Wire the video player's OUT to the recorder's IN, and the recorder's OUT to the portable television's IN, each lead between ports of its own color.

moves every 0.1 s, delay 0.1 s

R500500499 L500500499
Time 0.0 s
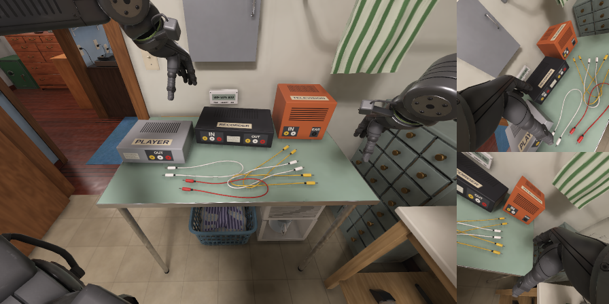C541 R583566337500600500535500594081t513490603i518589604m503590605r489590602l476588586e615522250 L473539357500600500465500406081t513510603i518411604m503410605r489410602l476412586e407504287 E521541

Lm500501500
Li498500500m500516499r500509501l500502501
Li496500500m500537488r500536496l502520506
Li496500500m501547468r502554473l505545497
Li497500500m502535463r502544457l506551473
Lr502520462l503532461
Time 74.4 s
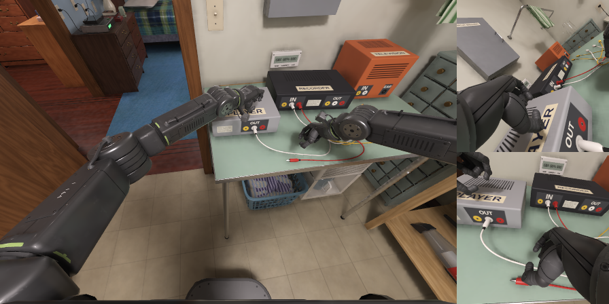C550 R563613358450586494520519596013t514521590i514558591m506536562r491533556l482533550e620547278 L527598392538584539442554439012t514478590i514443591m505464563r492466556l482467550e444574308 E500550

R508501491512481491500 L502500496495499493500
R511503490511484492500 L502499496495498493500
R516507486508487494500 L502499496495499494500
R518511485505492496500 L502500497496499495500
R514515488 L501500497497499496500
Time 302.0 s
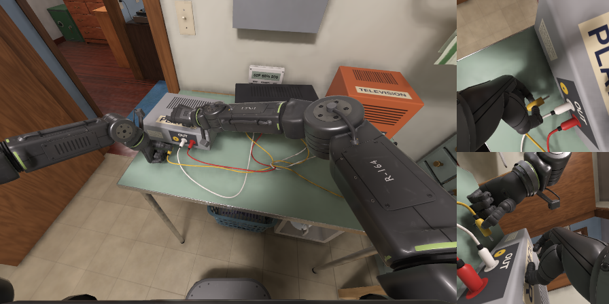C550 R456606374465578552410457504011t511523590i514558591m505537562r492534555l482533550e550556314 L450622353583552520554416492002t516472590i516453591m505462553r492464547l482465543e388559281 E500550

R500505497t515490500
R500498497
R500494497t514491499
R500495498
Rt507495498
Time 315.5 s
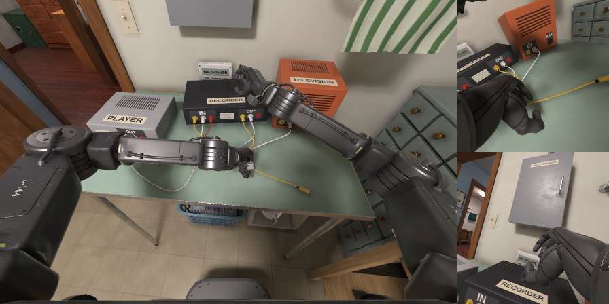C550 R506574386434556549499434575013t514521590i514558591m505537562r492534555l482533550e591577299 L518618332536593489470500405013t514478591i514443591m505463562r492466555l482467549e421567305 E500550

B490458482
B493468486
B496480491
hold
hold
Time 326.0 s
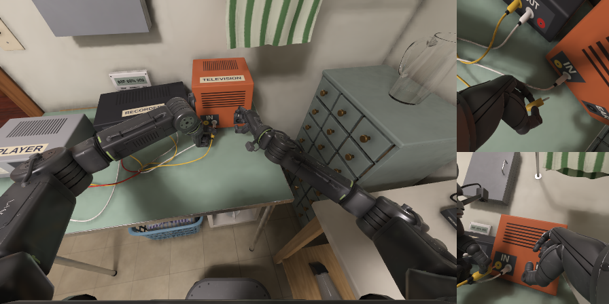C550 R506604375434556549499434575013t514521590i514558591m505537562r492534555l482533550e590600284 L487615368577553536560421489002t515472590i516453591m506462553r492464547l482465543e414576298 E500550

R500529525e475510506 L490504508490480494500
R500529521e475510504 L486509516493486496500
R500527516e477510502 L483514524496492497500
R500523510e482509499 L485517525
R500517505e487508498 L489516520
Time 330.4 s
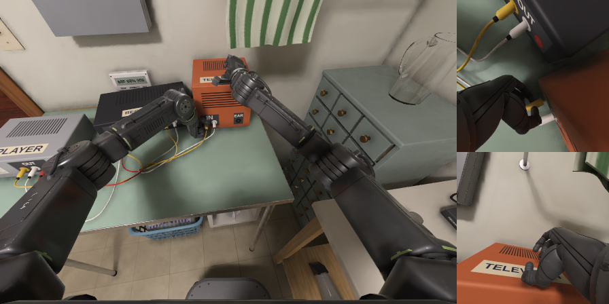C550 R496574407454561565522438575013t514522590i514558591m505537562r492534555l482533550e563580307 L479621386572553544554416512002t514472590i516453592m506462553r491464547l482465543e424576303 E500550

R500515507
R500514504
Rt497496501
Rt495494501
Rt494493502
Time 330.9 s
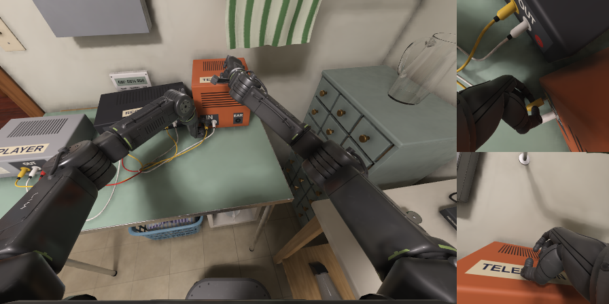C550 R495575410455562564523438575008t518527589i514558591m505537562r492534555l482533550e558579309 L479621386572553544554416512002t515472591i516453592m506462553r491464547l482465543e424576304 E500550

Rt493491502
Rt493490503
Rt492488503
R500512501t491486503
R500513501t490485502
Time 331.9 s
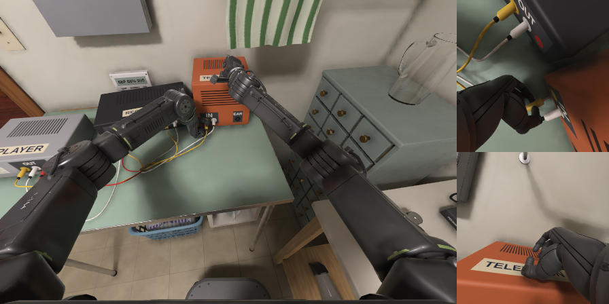C550 R495575410455561565524438575006t518529589i514558591m505537562r492534555l482533550e557579309 L479621386572553544554416512002t515472591i516453592m506462553r491464547l482465543e425576304 E500550

Rt488483501
Rt489485501
Rt490486500
hold
hold
hold
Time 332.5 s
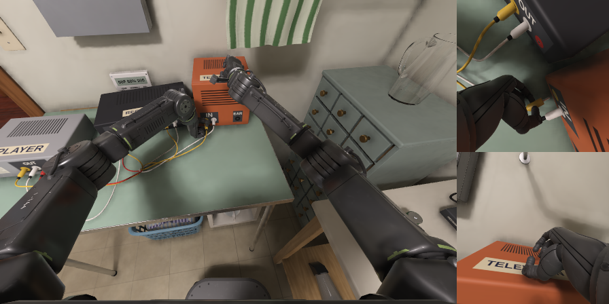C550 R494575410455561565524438575005t517530587i514558591m505537562r492534555l482533550e557579309 L479621386572553544554416512002t515472591i516453592m506462553r491464547l482465543e425576304 E500550

Rt492484502 L500501501500501500500
Rt493484502 L500501503499501500500t502479487i504520485
L500501506497501500500t502479486
R502513501t494484503 L500501508i504520484
Rt495484503 L499501508
Rt495484503 L499501508
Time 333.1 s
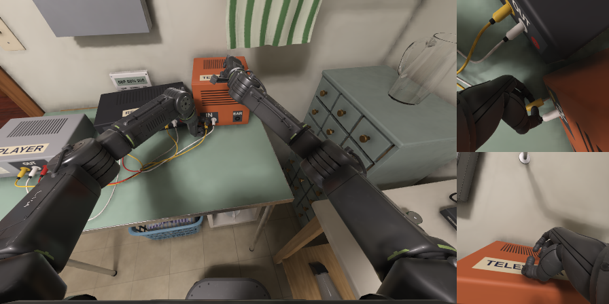C550 R495575410455562565524438575005t518529587i514558591m505537562r492534555l482533550e557579309 L479621388573554542554417513001t514471590i516453592m506462553r491464547l482465543e427576305 E500550

Rt495484503 L499501508500500500500
L499501508
Rt495484503 L500501508
L500501509
L500501510
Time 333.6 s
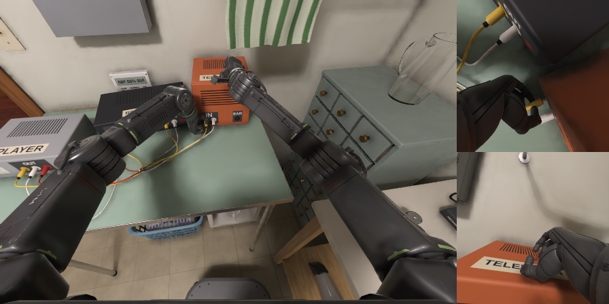C550 R495575410455561565523438575005t519529587i514558591m505537562r492534555l482533550e557579309 L478621391573554542554417513001t514471590i516452592m506462553r491464547l482465543e430575306 E500550

Rt495484503 L500500510
L500500510
L501500508
Rt496484503 L501500507
hold
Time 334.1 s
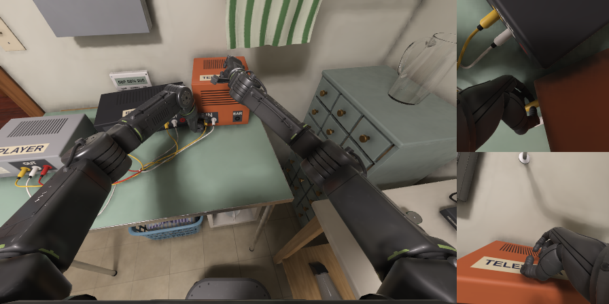C550 R495576411455561565523438575005t519529587i514558591m505537562r492534555l482533550e557579309 L478621393573554542554417514001t512470590i516452592m506462553r491464547l482465543e433574308 E500550

hold
Lt506481488
hold
hold
hold
Rt496484503
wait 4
Rt497484503
hold
hold
R499509500 L502500502t506482490i504519486
R499505499 L502500500t503492496i502510495
R500502499t496484503 L502500499t500501500i500501500
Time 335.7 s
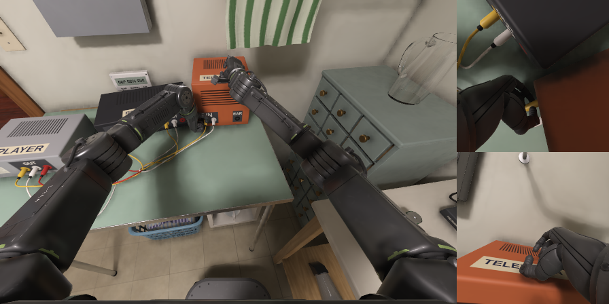C550 R495576411455561565523438575006t520529587i514558591m505537562r492534555l482533550e558579309 L478621393573554542554417514001t511470590i516452592m506462553r491464547l482465543e433574308 E500550

R500498498 Li499500500
R501496499 Lt500502500i499499500
R501495498 L502500499t500502500i500499500
R501495498 Lt500504500i500497499
R501496498 Lt501507501i499492499m500501504r500501503l501502502
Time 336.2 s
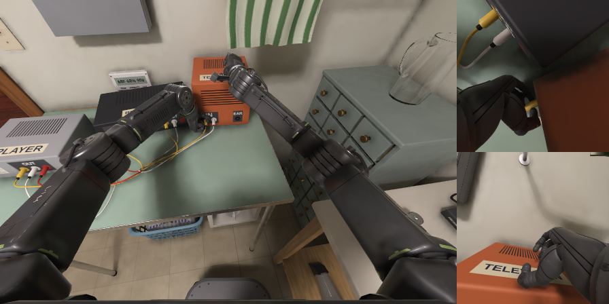C550 R495573409455562565523438575019t518515590i514558591m505537562r492534555l482533550e558578308 L479621392573554542554417513005t511473589i516449593m506462553r491464547l482465543e433574306 E500550

R501497499t498502500 Lt502505501i498492499m500500505l500501502
Rt498507500 Li499495499m500500505r500502506l500502505
Rt498507500 Lt502500500i499500500m500500505r500501503l500501503
Rt499505500 Lt501500500
Li500501500r500500502l501500501
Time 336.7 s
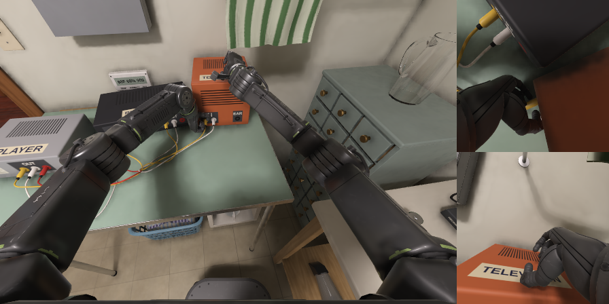C550 R495572410455561565523438575015t515520590i514558591m505537562r492534555l482533550e558578308 L479621392573554542554417513013t514478590i514442592m506463559r491466552l482467547e432574306 E500550

Lm499500502l501500501
R501501496 L497497497m499500502l500500501
R502501491 L491490494m500500503r500500502l500500501
R503500483e513506496 L483478490501502501500l500500501
R504500475e519510494 L476464487502505502500m500500501l501500501e465482494
R505500468e522512492 L469460485503509504500m500500499l501500501e459472493
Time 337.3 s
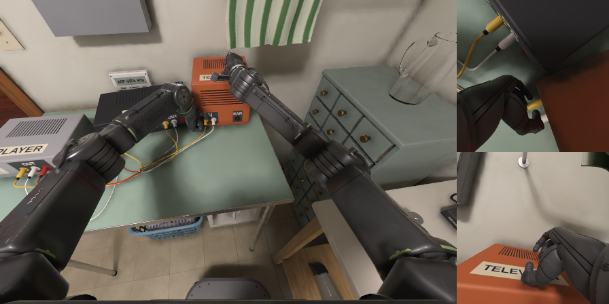C550 R496572407455561565523437575013t514521590i514558591m505537562r492534555l482533550e560579308 L476618391573554542554417513013t514478590i514442591m505463563r491466555l482467549e429573305 E500550

R507500465e523514490 L463465484505514506500m500500499e457470490
R508501463e523515489 L455472482506517508500l500500501e455471485
R509502462500500500500e523514488 L446476479506519509500r500501500e453474479
R511503462e524514487 L440477477506520509500e453478474
R512504462e524513486 L437477475506520509500e454478471
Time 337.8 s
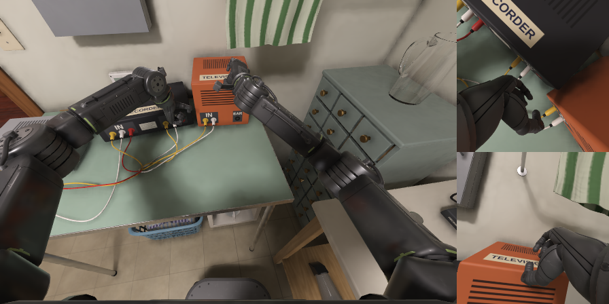C550 R499572394455561565523437574013t514521590i514558591m505537562r492534555l482533550e570585304 L460604384575558533562422497013t514478590i514442591m505463562r491466555l482467550e410562300 E500550

R513504466500499499500e524509487 L438478476507520509500e458479470
R512504472500497496500 L441479477507521509500e464483470
R512504477499494494500 L450482481507521510500e472486474
R511504480499492492500 L464487486507522510500
R512504480499491491500 L476491491508522510500
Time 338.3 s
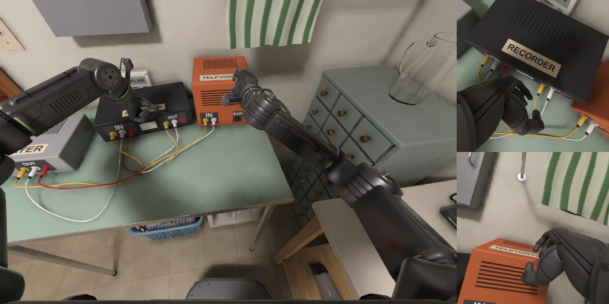C550 R504573382456562564519437575013t514521590i514558591m505537562r492534555l482533550e580588299 L436596375574565517567432471013t514478590i514442591m505463562r491467555l482467550e394555288 E500550

R513504480499491490500 L484493494508522510500
R514505479499491490500 L488494495508521510500
R515506478499491490500 L490495496508521510500
R517507477499491490500 L490495496508521510500
R518507476499491491500 L491496496508521510500
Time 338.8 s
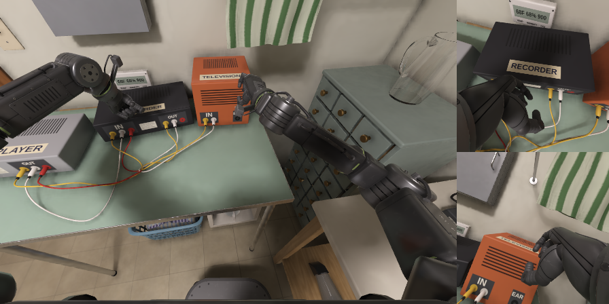C550 R509575373457569558502436577013t514521590i514558591m505537562r492534555l482533550e591584296 L428592371567574503563446444013t514478590i514442591m505463562r491467555l482467550e390553284 E500550

R518507476499491491500 L491496496508522510500
R518507476499491491500 L492496496508522510500
R518507476499491490500 L492496496508521510500
R518507476499491490500 L492496496508521510500
R517506475499491490500e527478483 L492496496508521510500
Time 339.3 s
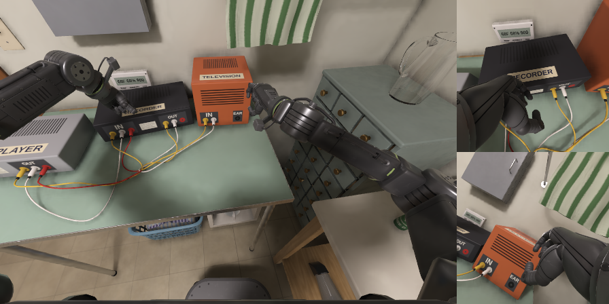C550 R516578364460575553484438576013t514521590i514558591m505537562r492534555l482533550e603580289 L424591370555583493548461421013t514478590i514442591m505463562r491467555l482467550e389552282 E500550

R517506476499491490500e526478482 L492496496508522510500
R518507476499491490500 L493497495508521510500
R518507476499491491500 L493497495508521510500
R518507476499491491500 L493497495508521510500
R517507476499491491500 L493497496508522510500
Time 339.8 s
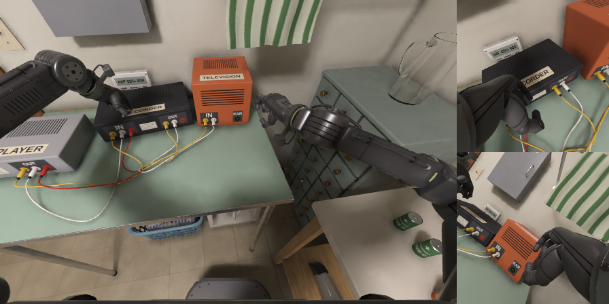C550 R524581354464581547466442574013t514521590i514558591m505537562r492534555l482533550e613572282 L420590368539591488527476407013t514478590i514442591m505463562r491467555l482467550e387552279 E500550

R517507476499491490500 L494497496508522510500
R517507476499491490500 L494497496508521510500
R517507476499491490500 L494497495508521510500
R517507475499491490500 L494497495508521510500
R517507475499491490500 L493497495508522510500
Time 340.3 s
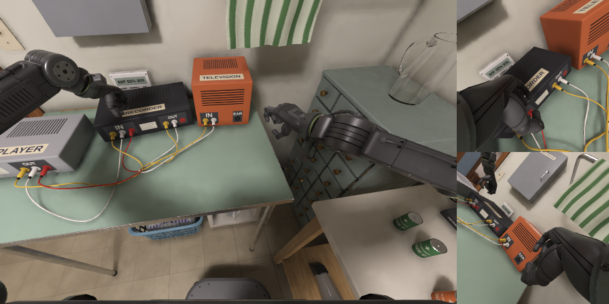C550 R531584345470586542449448569013t514521590i514558591m505537562r492534555l482533550e621565273 L417588367522597489499489401013t514478590i514442591m505463562r491467555l482467550e385553277 E500550

R517507476498491490500 L493498496508521510500
R517507477499491491500 L494498496508520510500
R515507479499492492500 L495498496507519509500
R513506482499493493500 L496498496506516507500
R509504486499495495500 L496498496504512505500
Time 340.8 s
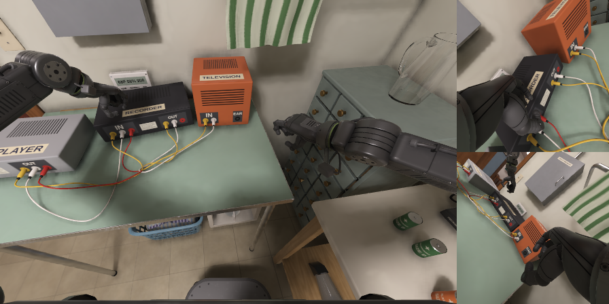C550 R538586336477589538435457562013t514521590i514558591m505537562r492534555l482533550e626559264 L414587366505600496471498404013t514478590i514442591m505463562r491467555l482467550e384553275 E500550

R506503491499496496500 L497499497503508503500
hold
R501501497500499499500 L500501499
hold
hold
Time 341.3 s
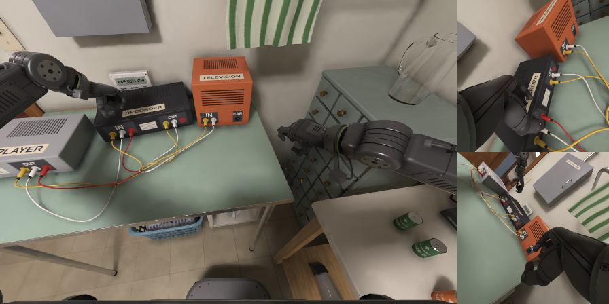C550 R541587332480591536429461559013t514521590i514558591m505537562r492534555l482533550e628557260 L413587365500600500460500408013t514478590i514442591m505463562r491467555l482467550e383553274 E500550

hold
hold
B504506500
B512515500
B520526500
B527534500
